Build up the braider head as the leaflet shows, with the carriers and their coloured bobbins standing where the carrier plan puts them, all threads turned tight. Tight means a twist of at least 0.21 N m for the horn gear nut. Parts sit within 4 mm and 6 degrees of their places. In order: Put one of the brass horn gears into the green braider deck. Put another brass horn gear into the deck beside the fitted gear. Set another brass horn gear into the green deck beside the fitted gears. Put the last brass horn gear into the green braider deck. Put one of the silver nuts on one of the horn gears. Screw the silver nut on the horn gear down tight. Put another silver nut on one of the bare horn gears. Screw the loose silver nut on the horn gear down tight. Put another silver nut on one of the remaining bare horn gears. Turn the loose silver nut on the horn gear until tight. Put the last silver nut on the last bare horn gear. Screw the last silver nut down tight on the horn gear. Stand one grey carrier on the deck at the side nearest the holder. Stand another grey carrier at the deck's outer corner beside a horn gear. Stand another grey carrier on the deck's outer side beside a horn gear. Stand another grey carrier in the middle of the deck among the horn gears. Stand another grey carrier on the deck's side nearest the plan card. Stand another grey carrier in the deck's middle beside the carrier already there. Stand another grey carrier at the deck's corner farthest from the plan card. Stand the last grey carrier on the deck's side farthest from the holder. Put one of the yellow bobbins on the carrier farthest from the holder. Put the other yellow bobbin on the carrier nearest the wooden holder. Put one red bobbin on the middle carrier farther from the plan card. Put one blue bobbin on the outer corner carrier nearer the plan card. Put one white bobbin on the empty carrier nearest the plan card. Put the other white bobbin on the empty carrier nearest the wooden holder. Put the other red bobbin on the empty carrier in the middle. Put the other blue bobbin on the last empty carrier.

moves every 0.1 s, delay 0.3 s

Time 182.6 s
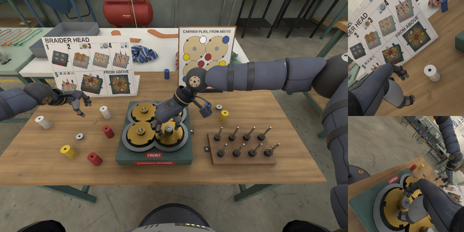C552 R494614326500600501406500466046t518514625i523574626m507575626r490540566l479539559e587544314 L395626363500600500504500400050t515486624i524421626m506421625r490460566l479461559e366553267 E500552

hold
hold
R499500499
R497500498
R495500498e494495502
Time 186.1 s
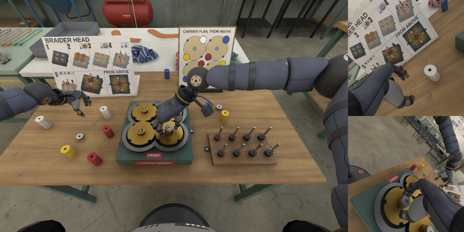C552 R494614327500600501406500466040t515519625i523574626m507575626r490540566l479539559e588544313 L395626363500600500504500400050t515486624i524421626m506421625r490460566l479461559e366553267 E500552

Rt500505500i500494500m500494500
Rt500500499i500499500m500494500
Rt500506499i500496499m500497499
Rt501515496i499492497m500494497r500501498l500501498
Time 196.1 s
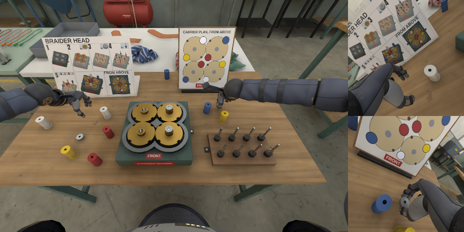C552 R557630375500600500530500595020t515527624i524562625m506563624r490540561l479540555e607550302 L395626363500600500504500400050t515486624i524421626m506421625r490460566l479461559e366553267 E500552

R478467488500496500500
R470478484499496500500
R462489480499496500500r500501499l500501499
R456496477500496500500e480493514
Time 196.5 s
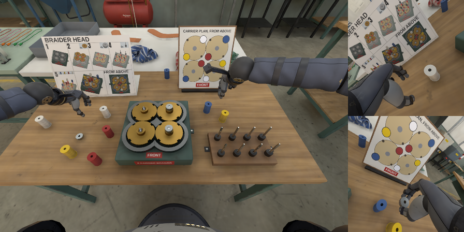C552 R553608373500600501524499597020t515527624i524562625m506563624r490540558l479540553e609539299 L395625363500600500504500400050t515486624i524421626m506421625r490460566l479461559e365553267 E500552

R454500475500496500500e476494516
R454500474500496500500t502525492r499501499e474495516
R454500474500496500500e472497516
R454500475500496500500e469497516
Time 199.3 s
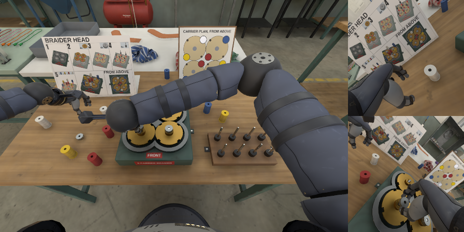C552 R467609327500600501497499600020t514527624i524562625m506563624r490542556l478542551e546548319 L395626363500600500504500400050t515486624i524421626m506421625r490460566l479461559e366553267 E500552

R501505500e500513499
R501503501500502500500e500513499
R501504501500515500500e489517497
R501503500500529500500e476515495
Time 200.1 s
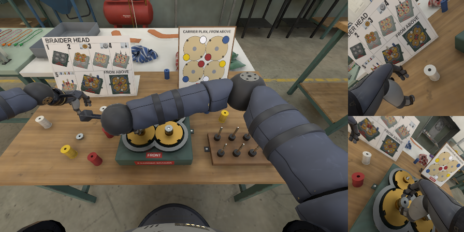C552 R467612327500600502525499597020t514527624i524561625m506562624r490542556l478542551e538560318 L395626363500600500504500400050t515486624i524421626m506421625r490460566l479461559e366553268 E500552

R501503500500521499500e483485496
hold
hold
R501503500500501500500
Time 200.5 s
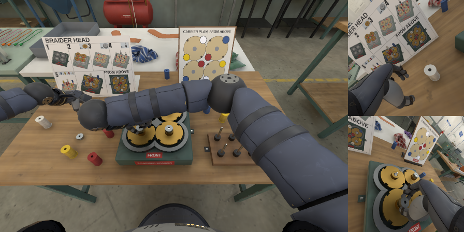C552 R467612327500600502566499575020t514527624i524561625m506562624r490542556l478542551e529557316 L395626363500600500504500400050t515486624i524421626m506421625r490460566l479461559e366553268 E500552

hold
hold
Rt503520494i498490496m500492497
Rt501507499i499496499m500497499
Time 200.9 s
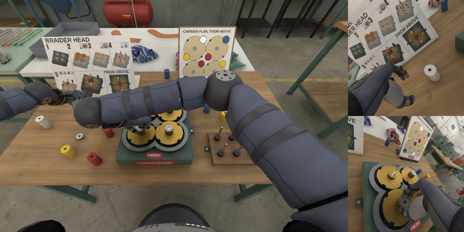C552 R467612327501600502571498570020t514527624i524561625m506562624r490542556l478542551e527556315 L395625363500600500504500400050t515486624i524421626m506421625r490460566l479461559e366553267 E500552

Rt500499500i500501500m500501500
Rt500498500i500502500m500502500
Rt500497500i500504500m500503500
Rt500497500i500504500m500504500
Rt501493500i500510501m500509501r500500503l500499502
Rt501495500r500499504l501498505
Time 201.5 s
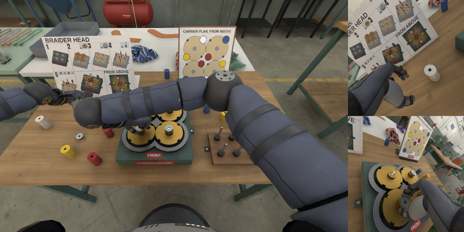C552 R467612327501600502571498570025t513524624i525563625m506564624r490542556l478542551e527556315 L395626363500600500504500400050t515486624i524421626m506421625r490460566l479461559e366553267 E500552

Rt501498500i499506500r500498507l500499504
Ri499502500r500500504
Rt501501500m500501500r500500503l500500502
Rr500500502
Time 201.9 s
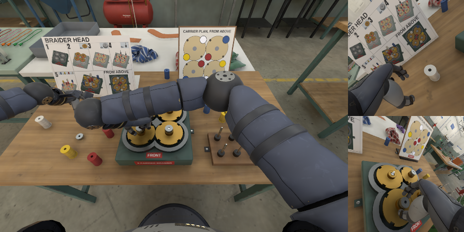C552 R467612327501600502571498570039t514518624i525573626m506573625r490542559l478540554e527556315 L395625363500600500504500400050t515486624i524421626m506421625r490460566l479461559e366553267 E500552

Rr500500502
R500500500499500501500r500500502l500500502
R501500502r500500502
R505500505
R507500508499499500500r500499501l501500501
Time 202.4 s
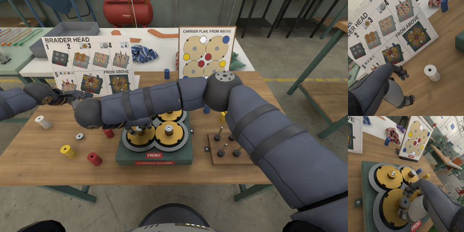C552 R467612327501600501571498570040t515519624i524574626m506574625r490541564l478540557e527556315 L395625363500600500504500400050t515486624i524421626m506421625r490460566l479461559e366553267 E500552

R503500511499494500500
R498500514500489500500t500503500
R498500515501487500500t501507500l500499501
R501501515501486500500t502510500
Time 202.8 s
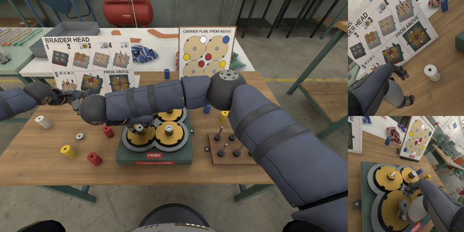C552 R469612329500600499570500572044t514515624i524574626m506574625r490541566l478540559e530556316 L395625363501600500504500400050t515486624i524421626m506421625r490460566l479461559e366553267 E500552

R506501513500486500500t502512499
R510501510500486500500t499513499e521504505
R512501505500486500500t496513498e523505505
R511501499500486500500t494507499e521502504
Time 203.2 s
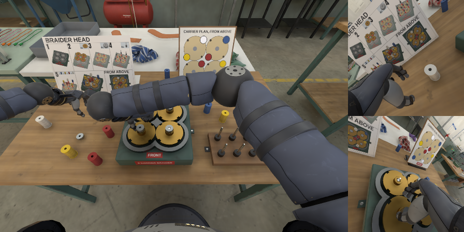C552 R468612335500600500554500584046t518512625i524574626m506574625r490540566l478539560e533554317 L395626363501600500504500400050t515486624i524421626m506421625r490460566l479461559e366553267 E500552

R508501493500486499500t492502500e520504503
R504501489500485500500t493498500e515511501
R499501487500485500500t494494501
R495501487500486500500t496490501
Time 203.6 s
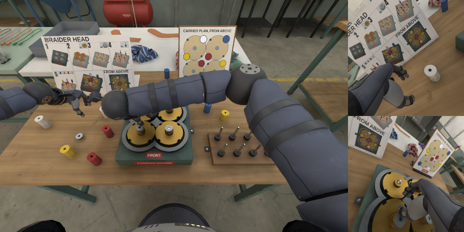C552 R471612336500600500536500593030t518528623i524574626m506574625r490540566l478539560e541554318 L395625363501600500504500400050t515486624i524421626m506421625r490460566l479461559e366553267 E500552

R489502488500486500500t499487502e502506500
R485502491500486500500t503486502e500513499
R482501495500486500500t507488502e498509499
R481500500500486500500t511492501e496504499
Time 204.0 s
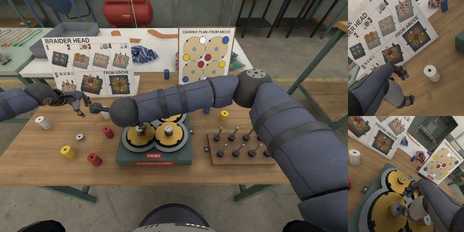C552 R471613332500600500515500599030t509529623i524574626m506574625r490540566l478539560e546557319 L395626363500600500504500400050t515486624i524421626m506421625r490460566l479461559e365553267 E500552

R483500505500486500500t513498501e500507499
R487500509500486501500t512505500e504510499
R493501512500486501500t508508500e509506500
R498501512500486500500t504511500
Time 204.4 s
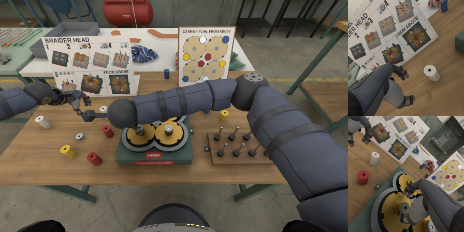C552 R464613331501600500494500600049t510509624i524574626m506574625r490540566l478539560e546560319 L395625363500600500504500400050t515486624i524421626m506421625r490460566l479461559e365553268 E500552

R503500510500487500500t500509500
R507500508500487500500t496509500
R510501504500486500500t494507500
R512502500500486500500t489503500
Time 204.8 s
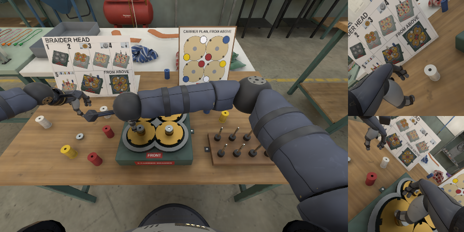C552 R461613335501600500473500596045t524514625i524574626m506574625r490540566l478539560e549562319 L395626363501600500504500400050t515486624i524421626m506421625r490460566l479461559e366553267 E500552

R512502494500485500500t487497500
R510503489500485500500t487491501
R505503484500485500500t488484502
R499503481499485500500t493480502
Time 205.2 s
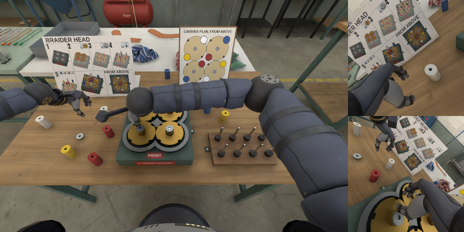C552 R464612336500600500455500589026t524532623i524574626m506574625r490540566l478539560e556562319 L395626363501600500504500400050t515486624i524421626m506421625r490460566l479461559e366553267 E500552

R492503482499485500500t498481502e501499500
R488502485500486500500t504486501e498496501
R485500489500486501500t508492501
R484500494500486501500t511499501
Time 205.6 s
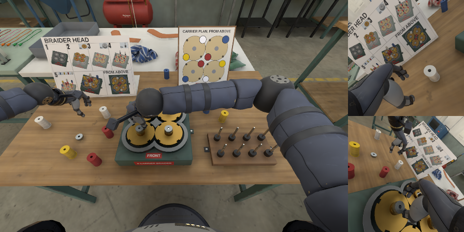C552 R465613331500600500436500577038t505521623i524574626m506574625r490540566l478539560e561562319 L395626363500600500504500400050t515486624i524421626m506421625r490460566l479461559e365553267 E500552

R485500500500486500500t511505501
R487500504500486500500t509511501
R491500508500486501500t505515500
R495500510500486501500t501519500
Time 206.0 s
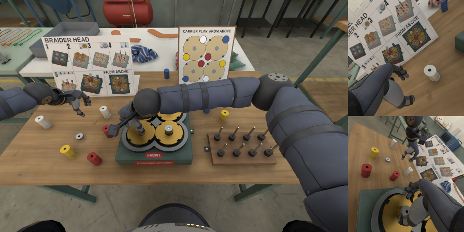C552 R459613328500600500421500562054t511504624i524574626m506574625r490540566l478539560e560560319 L395625363500600500504500400050t515486624i524421626m506421625r490460566l479461559e365553267 E500552

R502501511500486500500t496519499
R507501511500486500500t491516499
R511501508500486500500t488510499
R514502503500486500500t486500500
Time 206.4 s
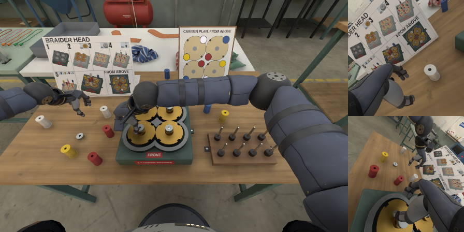C552 R456613330500600500410500544045t527514624i524574626m506574625r490540566l478539560e559560320 L395625363501600500504500400050t515486624i524421626m506421625r490460566l479461559e366553268 E500552

R515503496500486500500t488493501 L502500501
R514504490500486500500t491486502 L502499500
R508503484499485500500t496482503e507501499
R503502482499485500500t502482503
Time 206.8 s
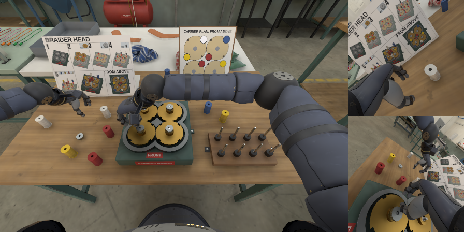C552 R460612332500600500403500525022t516536621i524574626m506574625r490540566l478539560e563560319 L395626363501600500504500400050t515486624i524421626m506421625r490460566l479461559e366553267 E500552

R498502481499486500500t507485503 L499499499
R494501481499486500500t512492502
R490501485499486500500t515499502
R487501490499486500500t515506501
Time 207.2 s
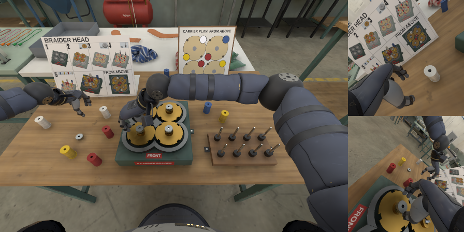C552 R462613327500600501400500504041t502517623i524574626m506574625r490540566l478539560e565560318 L395626363500600500504500400050t515486624i524421626m506421625r490460566l479461559e365553267 E500552

R486501495499486500500t512513500
R487501499500486501500t507519500
R490501504500486501500t500522499
R494501508500486501500t497522499
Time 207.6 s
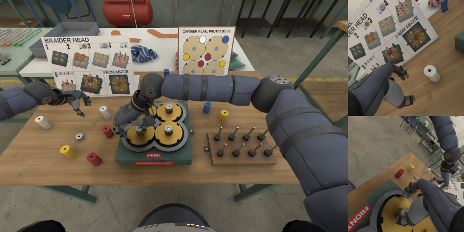C552 R459613323501600500402501483057t518502625i524574626m506574625r490540566l478539560e561562319 L394625363500600500504500400050t515486624i524421626m506421625r490460566l479461559e365553267 E500552

R500501511500486501500t491518499
R503500512500485501500t487518499
R508501510500485500500t484509500
R513503506500485500500t484497501e500500500
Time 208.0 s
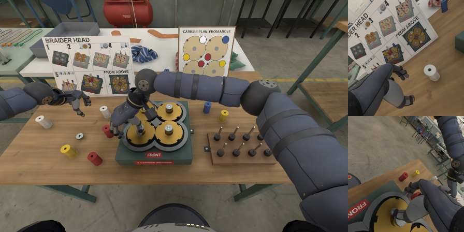C552 R457614324501600500407500463043t535515623i524574626m506574625r490540566l478539560e555565319 L394625363500600500504500400050t515486624i524421626m506421625r490460566l479461559e365553268 E500552

R516503501500485500500t483489502
R518503498500487500500t485482503 L503499501
R514503498500492499500t489475505
Rt496469506
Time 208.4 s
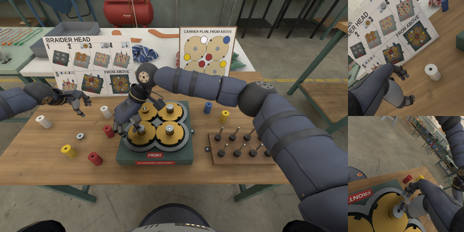C552 R460613325500600500417500444016t519542619i524574626m506574625r490540566l478539560e554566319 L395626363501600500504500400050t515486624i524421626m506421625r490460566l479461559e366553268 E500552

Rt498466506 L502500501
Rt503465504
Rt510474502
R502501499t513493501 L501499499
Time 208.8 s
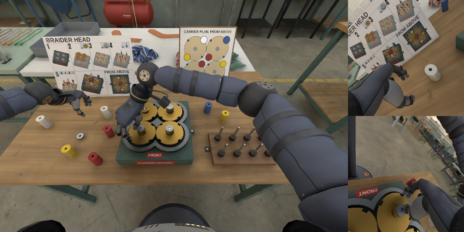C552 R463613324500600501423500436024t501534620i524574626m506574625r490540566l478539560e555566319 L395626363501600500504500400050t515486624i524421626m506421625r490460566l479461559e366553268 E500552

Rt510509501
Rt506515501 L498500499
R499500500 L499500499
Rt501511500
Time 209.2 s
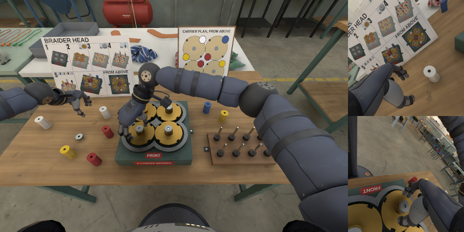C552 R463614324500600500423500436054t511504624i524574626m506574625r490540566l478539560e554566318 L395625363500600500504500400050t515486624i524421626m506421625r490460566l479461559e365553268 E500552

Rt501512499
R499500498t501512499 L500500500
Rt502513499
R500500495t502514499
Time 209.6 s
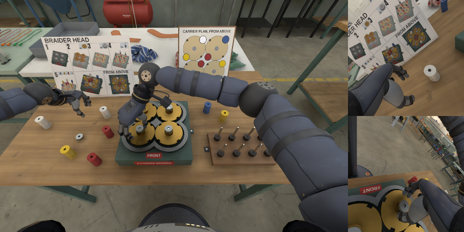C552 R464614324501600500423501436047t514512625i524574626m506574625r490540566l478539560e554566318 L394625363500600500503500400050t515486624i524421626m506421625r490460566l479461559e365553267 E500552

R503500490t502515498
R502500485t502515498
R497501482t503515498
R491501483t504516498
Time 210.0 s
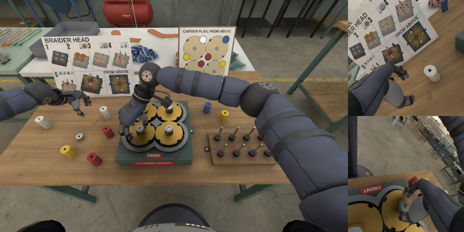C552 R464614324501600500423501437044t514514625i524574626m506574625r490540566l478539560e555566318 L395626363500600500504500400050t515486624i524421626m506421625r490460566l479461559e365553267 E500552

R485501488t503517498
R482501495t499515498
R483501502t498505499
R488500508t498497501
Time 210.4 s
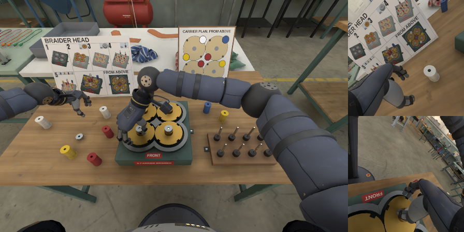C552 R463614318501600500423501436036t519523624i524574626m506574625r490540566l478539560e556567318 L395625363500600500504500400050t515486624i524421626m506421625r490460566l479461559e365553267 E500552

R493499512t498490502
R497499514t498488502
R502500514t499489501e499497500
R509501513t499489501e505497501
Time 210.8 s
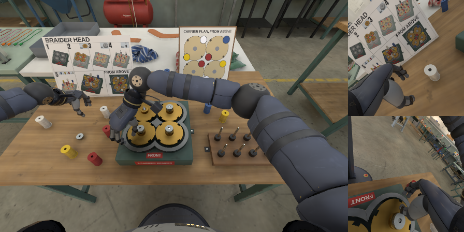C552 R457614320501600500423500436029t516530623i524574626m506574625r490540566l478539560e550567318 L395626363500600500504500400050t515486624i524421626m506421625r490460566l479461559e366553267 E500552

R515502510t500489501e511499501
R518501505t501490501
R519501498t503489501
R515501495t506491501
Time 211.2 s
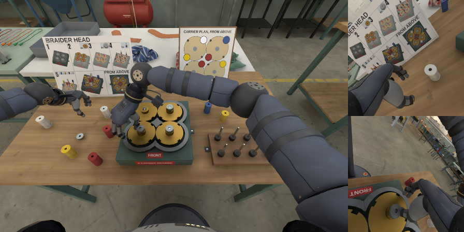C552 R458614325501600500423500436035t513524624i524574626m506574625r490540566l478539560e549566318 L395626363501600500504500400050t515486624i524421626m506421625r490460566l479461559e366553267 E500552

R510501497t507496500
R506501501t505500500
R505500504t500505500
R505500505t499506500
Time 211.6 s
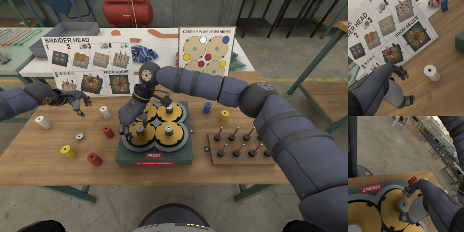C552 R464614325500600500423500436046t515513625i524574626m506574625r490540566l478539560e554567318 L395626363500600500504500400050t515486624i524421626m506421625r490460566l479461559e365553267 E500552

Rt498506500
hold
hold
hold
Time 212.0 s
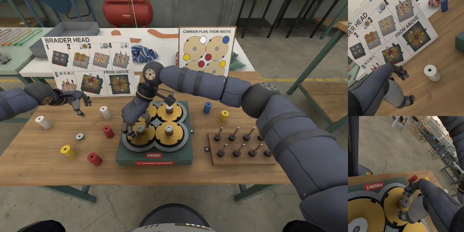C552 R467614327500600500423500436042t516517625i524574626m506574625r490540566l478539560e557567318 L395626363501600500504500400050t515486624i524421626m506421625r490460566l479461559e366553267 E500552

hold
Rt500504500i500496500m500497500
Rt500505500i500494500m500495500
Rt500505500
Rt500505500i500494500m500495500
Rt500502500i500494500m500495500
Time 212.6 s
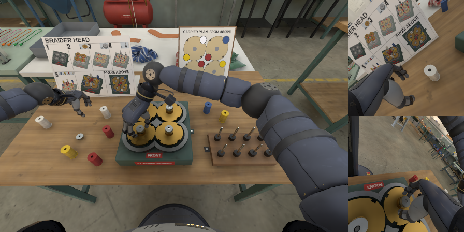C552 R467614327501600500423500436036t515521625i524572626m506573625r490540566l478539560e556567318 L395626363500600500504500400050t515486624i524421626m506421625r490460566l479461559e366553267 E500552

Rt500500499i500499499m500495500
Rt500505499i500497499m500499500
Rt501515497i499493498m500496498r500500498l501501498
Rt501520495i499491498m500494497r500500497
Rt501518495l501501497
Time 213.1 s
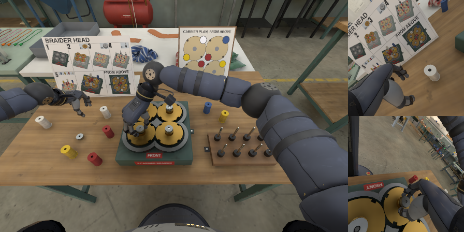C552 R466614327500600500423500436029t515523625i524567626m506567626r490540566l478539560e557567318 L395626363500600500504500400050t515486624i524421626m506421625r490460566l479461559e366553267 E500552

R500500500500502500500t501515496r500500497l501500497
R500501499500518500500t500507499i499494499m500497499r500500497
R500502499500537500500t500505499i499496499l500500498e529493500
R500502499500543500500t502506499m500498500r500501498
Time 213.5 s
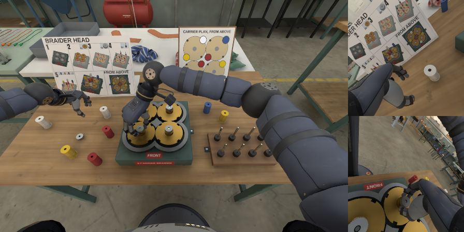C552 R466614327500600500423500437023t516527624i524566625m506566624r490540563l479540557e556567318 L395626363500600500504500400050t515486624i524421626m506421625r490460566l479461559e365553267 E500552

R500502499500542501500t505507499r500501500
R500502500500540501500t506508499e515497498
R500502499500540500500e509513496
R500502499500541500500
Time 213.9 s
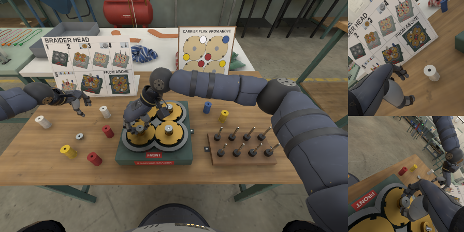C552 R466613327501600500402501483023t512526624i524564625m507566624r490540561l479540555e565563318 L395625363500600500503500400050t515486624i524421626m506421625r490460566l479461559e365553268 E500552

R499502499500544500500 L500500500
R498502499500547500500
R498502499500550500500
R498502499500551499500
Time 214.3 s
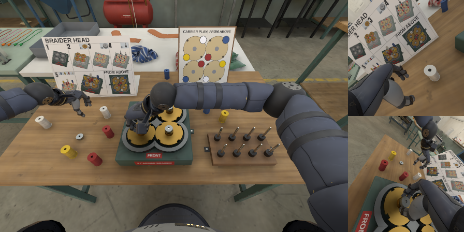C552 R466614327500600500413500550023t514527624i524564625m507566625r490541561l479540555e568566317 L395626363500600500504500400050t515486624i524421626m506421625r490460566l479461559e365553267 E500552

R498502500500551499500
R498502500500552499500e451498499
R499502500500552499500e451486499
R501502501501552499500t503506498i499500500m499495498l500500501e452484496
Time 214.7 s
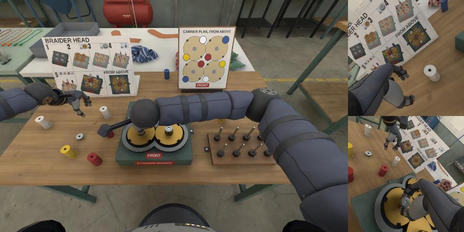C552 R466614327500600499462501592024t514526625i524564625m507566625r490541561l479540555e558570317 L395626363500600500504500400050t515486624i524421626m506421625r490460566l479461559e365553267 E500552

R502503501500552499500e455481494
R502502500500551499500t501504499e460469494
R502502499500538499500i500499500e469474494
R501502499500518499500t499506499i500498500m500497501
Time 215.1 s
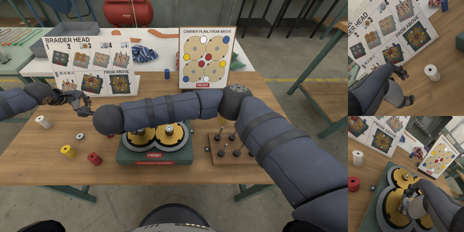C552 R466614327499600500537500593021t517529624i523563625m507567625r490541561l478540555e539567316 L395626363501600500504500400050t515486624i524421626m506421625r490460566l479461559e366553267 E500552

Rt500508499m500496500
Rt501509498i500497499m500495499l501500499
Rr500500499
Rt501504499i500499500m500498500
